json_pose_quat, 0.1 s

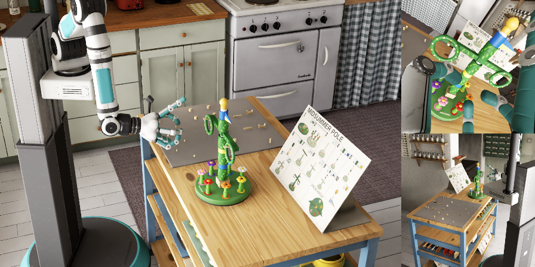R 503 -225 1064, 93 30 -21, 22 -92 -34, 40, tips 0 -28 133, 113 -36 129, 16 22 133, -16 23 132, -112 -37 129. Base. Camera 740 -1981 2073, -8 86 -50, 100 9 -1
{"arm": {"position": [0.503, -0.225, 1.064], "rotation": [0.204, -0.778, 0.015, -0.594], "gripper": 0.040, "thumb": [0.000, -0.028, 0.133], "index": [0.113, -0.036, 0.129], "middle": [0.016, 0.022, 0.133], "ring": [-0.016, 0.023, 0.132], "little": [-0.112, -0.037, 0.129]}, "base": [0.000, 0.000, 0.000]}

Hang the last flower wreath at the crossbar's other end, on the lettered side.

{"done": true}
